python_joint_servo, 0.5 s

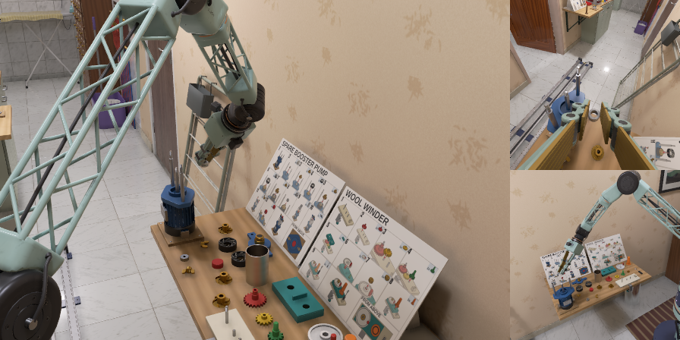R joints 7 46 94 71 42 57, 992 95 281, 39 59 -70, 86 -51 4, 24. Torso joints 156. Base. Camera -425 -557 913, 87 29 -40, 32 -95 0
arm.servo_j([0.126, 0.796, 1.636, 1.235, 0.740, 0.990])
arm.gripper.move(0.024)
torso.move(0.156)
base.move(0.000, 0.000, 0.000)

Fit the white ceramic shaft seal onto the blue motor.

arm.servo_j([-0.015, 0.690, 1.849, 1.656, 0.496, 0.902])
arm.gripper.move(0.018)
